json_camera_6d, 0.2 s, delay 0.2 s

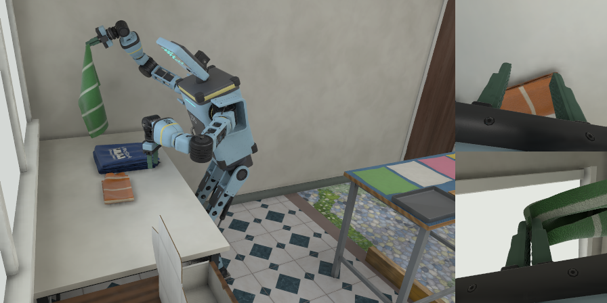R -780 -604 2052, -90 43 -4, 31 71 63, 4. L -361 58 1768, -6 91 41, -25 38 -89, 50. Base. Camera 1769, 6 -91 -40
{"right": {"position": [-0.780, -0.604, 2.052], "rotation": [-0.296, -0.557, 0.776, 0.310, 0.712, 0.630], "gripper": 0.004}, "left": {"position": [-0.361, 0.058, 1.768], "rotation": [0.967, 0.155, -0.202, -0.247, 0.382, -0.890], "gripper": 0.050}, "base": [0.000, 0.000, 0.000]}

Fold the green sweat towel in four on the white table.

{"right": {"position": [-0.780, -0.604, 2.051], "rotation": [-0.297, -0.559, 0.774, 0.307, 0.712, 0.632], "gripper": 0.000}, "left": {"position": [-0.361, 0.058, 1.768], "rotation": [0.967, 0.155, -0.202, -0.247, 0.382, -0.890], "gripper": 0.050}, "base": [-0.004, 0.006, 0.000]}
